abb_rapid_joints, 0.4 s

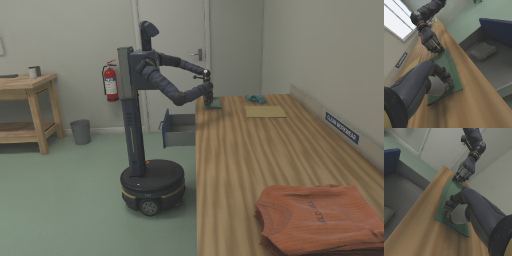R joints 51 32 -65 97 89 -57 -44, 467 4 833, -1 20 -98, -3 98 20, 0, tips 16 43 123, 22 57 126, 4 55 125, -12 50 122, -28 52 109. L joints 61 64 -81 96 125 -55 -79, 463 232 832, 0 -19 -98, -3 98 -19, 0, tips 16 -47 121, 21 -56 124, 4 -55 125, -12 -52 122, -27 -55 110. Torso joints 664. Base. Camera 479 -2319 1490, -5 94 -34, 100 4 -4
T_ROB_R: MoveAbsJ [50.5,31.9,-64.9,97.0,89.0,-56.8,-43.7], vmax, fine, tool0;
T_ROB_R: g_MoveTo 0.0;
T_ROB_R: Set_thumb [15.9,43.0,122.7];
T_ROB_R: Set_index [21.8,57.3,125.6];
T_ROB_R: Set_middle [3.5,55.4,125.4];
T_ROB_R: Set_ring [-12.4,50.5,121.7];
T_ROB_R: Set_little [-27.9,52.4,109.3];
T_ROB_L: MoveAbsJ [61.0,64.5,-80.5,95.7,125.1,-54.8,-78.6], vmax, fine, tool0;
T_ROB_L: g_MoveTo 0.0;
T_ROB_L: Set_thumb [15.7,-46.8,120.8];
T_ROB_L: Set_index [21.1,-55.6,124.2];
T_ROB_L: Set_middle [4.3,-55.0,124.7];
T_ROB_L: Set_ring [-12.4,-52.1,122.1];
T_ROB_L: Set_little [-27.2,-54.8,109.6];
Set_torso [664.4];
Set_base [0.0,0.0,0.0];

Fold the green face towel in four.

T_ROB_R: MoveAbsJ [49.9,32.3,-65.4,97.8,88.0,-56.4,-43.0], vmax, fine, tool0;
T_ROB_R: Set_thumb [16.7,55.1,117.7];
T_ROB_R: Set_index [20.8,47.6,122.4];
T_ROB_R: Set_middle [3.9,50.8,123.4];
T_ROB_R: Set_ring [-12.4,51.1,121.7];
T_ROB_R: Set_little [-27.8,52.3,109.3];
T_ROB_L: MoveAbsJ [60.3,64.9,-80.9,96.7,124.1,-53.8,-78.3], vmax, fine, tool0;
T_ROB_L: Set_thumb [16.7,-53.5,117.9];
T_ROB_L: Set_index [20.2,-50.4,122.0];
T_ROB_L: Set_middle [4.5,-52.3,123.4];
T_ROB_L: Set_ring [-12.5,-52.0,122.1];
T_ROB_L: Set_little [-27.3,-55.1,109.6];
